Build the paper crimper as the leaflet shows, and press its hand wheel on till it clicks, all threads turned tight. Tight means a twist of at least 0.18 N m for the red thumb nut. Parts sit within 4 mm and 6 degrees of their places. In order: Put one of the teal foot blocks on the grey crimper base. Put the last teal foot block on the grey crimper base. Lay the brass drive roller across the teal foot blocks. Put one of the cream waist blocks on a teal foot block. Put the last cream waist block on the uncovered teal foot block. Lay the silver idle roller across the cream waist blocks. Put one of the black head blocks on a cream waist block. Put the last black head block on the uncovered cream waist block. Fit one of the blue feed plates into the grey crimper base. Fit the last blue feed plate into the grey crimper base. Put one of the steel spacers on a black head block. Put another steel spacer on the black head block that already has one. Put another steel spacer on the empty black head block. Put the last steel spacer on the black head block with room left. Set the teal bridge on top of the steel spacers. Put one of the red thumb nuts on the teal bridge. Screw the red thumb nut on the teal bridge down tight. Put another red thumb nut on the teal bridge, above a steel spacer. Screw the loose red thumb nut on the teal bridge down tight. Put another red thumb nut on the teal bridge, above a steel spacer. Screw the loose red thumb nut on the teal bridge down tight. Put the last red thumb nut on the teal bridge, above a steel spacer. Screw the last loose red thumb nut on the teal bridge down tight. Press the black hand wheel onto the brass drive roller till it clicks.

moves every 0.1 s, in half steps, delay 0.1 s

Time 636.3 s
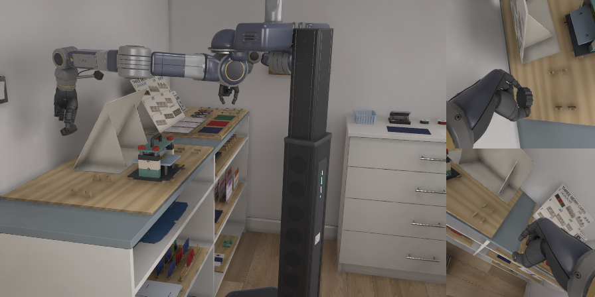C516 R508587762501600500402501521016t515525624i515569625m506543574r490540566l478539560e607557758 L371588627496591458523460411030t515484624i515424626m506455563r490457556l478458551e439528579

Li501511498 B499500451
Lt501487499i501513498 B499500442
L504496501t501484498i501515497 B499500440
Lt501483498i501516497 B500500445
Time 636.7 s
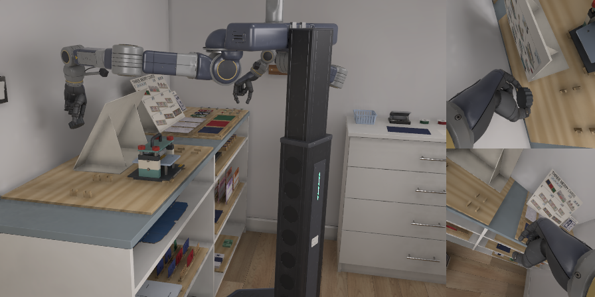C516 R526587768501600500407501536016t515525624i515569625m506543574r490540566l478539560e622557748 L371588655490591459509460409030t515485624i516424626m506455563r490457556l478458551e431528595

B500499456
Lt501485498i501515497 B500499472
Lt501487498i501513498
Lt501488498
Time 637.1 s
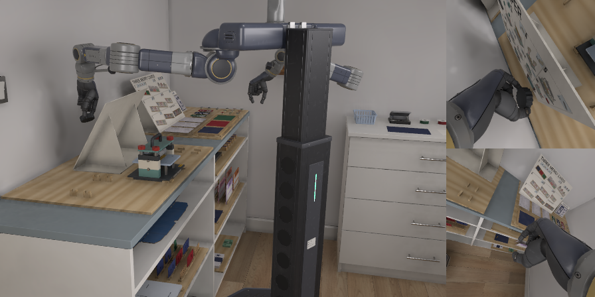C516 R540587770501600500411501546016t515525624i515569625m506543574r490540566l478539560e636557738 L373588675485591460498460408030t515484624i515424625m506455563r490457556l478458551e425528612

Li502512498
Lt501489498i502511498
Lt501488498i502512498
Lt501486498i501514498
